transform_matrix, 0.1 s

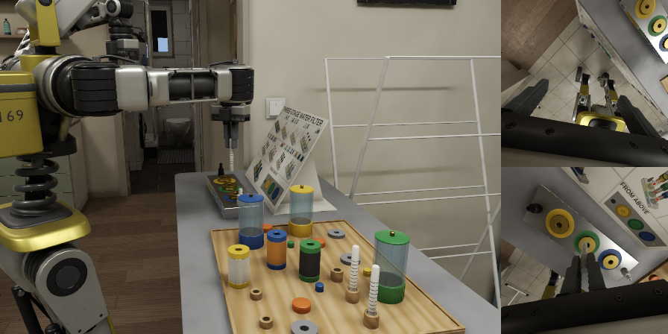R 528 -64 172, 0 -1 -100, 33 -94 1, 11. L 320 179 361, 0 0 -100, 0 -100 0, 110. Base. Camera -294 -958 414, 69 68 -25, 70 -71 0
right matrix: 0.943 0.334 -0.005 0.528 0.334 -0.943 -0.010 -0.064 -0.008 0.008 -1.000 0.172; gripper: 0.011
left matrix: 1.000 0.001 0.000 0.320 0.001 -1.000 0.001 0.179 0.000 -0.001 -1.000 0.361; gripper: 0.110
base: 0.000 0.000 0.000

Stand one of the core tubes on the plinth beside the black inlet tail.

right matrix: 0.917 0.399 0.002 0.548 0.399 -0.917 -0.003 -0.018 0.000 0.004 -1.000 0.161; gripper: 0.007
left matrix: 1.000 0.000 0.000 0.321 0.000 -1.000 0.000 0.180 0.000 0.000 -1.000 0.361
